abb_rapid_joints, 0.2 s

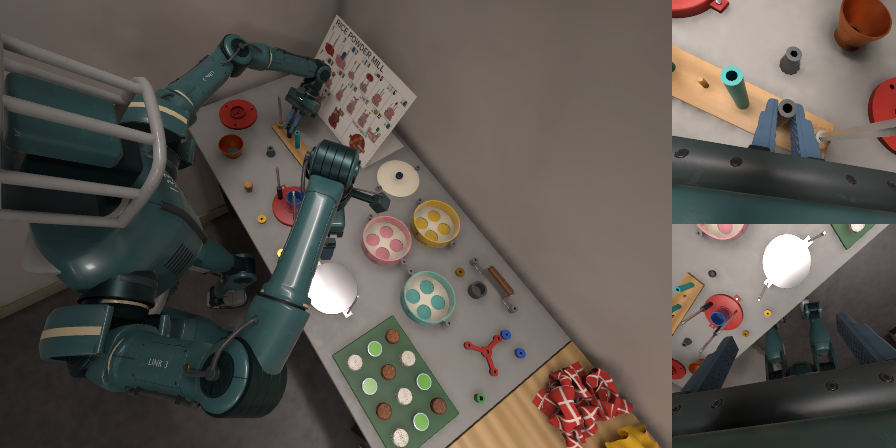R joints 126 15 -95 84 -56 98 -110, 416 -17 396, 0 0 -100, 0 -100 0, 110. L joints 82 66 -120 49 132 -102 23, 330 514 58, -47 -52 -71, -74 67 0, 15. Torso joints 399. Base. Camera 368 -306 1020, 10 43 -90, 100 -4 9
T_ROB_R: MoveAbsJ [125.5,14.8,-94.7,83.7,-56.3,98.1,-110.0], vmax, fine, tool0;
T_ROB_R: g_MoveTo 110.0;
T_ROB_L: MoveAbsJ [82.2,66.1,-119.6,49.3,131.6,-101.9,23.0], vmax, fine, tool0;
T_ROB_L: g_MoveTo 15.1;
Set_torso [399.2];
Set_base [0.0,0.0,0.0];

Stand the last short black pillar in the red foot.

T_ROB_L: MoveAbsJ [88.1,69.6,-118.2,54.6,128.5,-105.4,27.4], vmax, fine, tool0;
T_ROB_L: g_MoveTo 0.0;
